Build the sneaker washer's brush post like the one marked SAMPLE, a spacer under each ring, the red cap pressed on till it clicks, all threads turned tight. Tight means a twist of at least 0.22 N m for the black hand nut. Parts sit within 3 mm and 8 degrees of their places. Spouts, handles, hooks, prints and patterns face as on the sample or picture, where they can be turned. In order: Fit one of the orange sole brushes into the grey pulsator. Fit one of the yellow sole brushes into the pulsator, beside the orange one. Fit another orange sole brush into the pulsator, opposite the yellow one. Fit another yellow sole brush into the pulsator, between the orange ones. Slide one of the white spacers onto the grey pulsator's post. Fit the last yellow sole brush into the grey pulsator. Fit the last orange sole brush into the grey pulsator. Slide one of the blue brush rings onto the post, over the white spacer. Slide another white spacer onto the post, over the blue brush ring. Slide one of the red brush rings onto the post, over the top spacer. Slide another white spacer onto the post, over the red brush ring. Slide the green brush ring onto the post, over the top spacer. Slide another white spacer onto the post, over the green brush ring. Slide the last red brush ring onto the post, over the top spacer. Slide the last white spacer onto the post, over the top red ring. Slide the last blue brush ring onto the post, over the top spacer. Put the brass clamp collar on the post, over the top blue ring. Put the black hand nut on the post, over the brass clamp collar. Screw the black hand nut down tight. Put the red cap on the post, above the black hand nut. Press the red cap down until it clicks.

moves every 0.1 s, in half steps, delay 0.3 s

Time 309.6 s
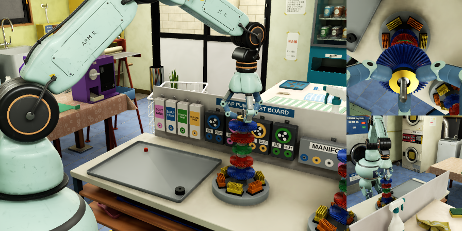C519 R551592502500600500590500456035t500474632i522513632m479513632e481494465

R500498500i503502500m497502500
R500486500m498501500
R500476500
R499472499t500500501
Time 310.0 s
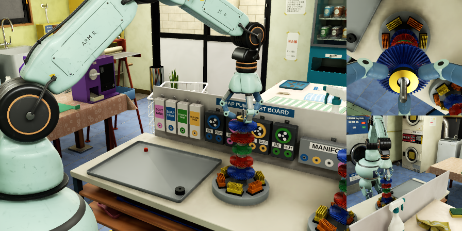C519 R551592502500600500590500456044t500469632i525514632m475515632e481494465

R500476500i501501501
R500486500
R500496500m499500500
hold
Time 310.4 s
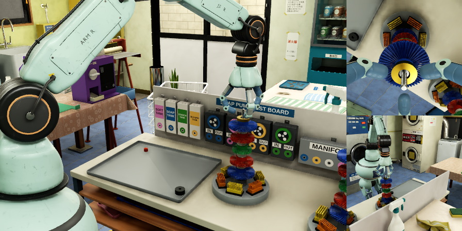C519 R551587502500600500590500456046t500468632i527515632m473516632e479492465

hold
Rt500498502i502501502m498501503
Rt500488509i511506509m489506510
Rt500472515i526515515m473515515
Rt500461511i535520511m465520511
Rt500464504i530518504m470518504
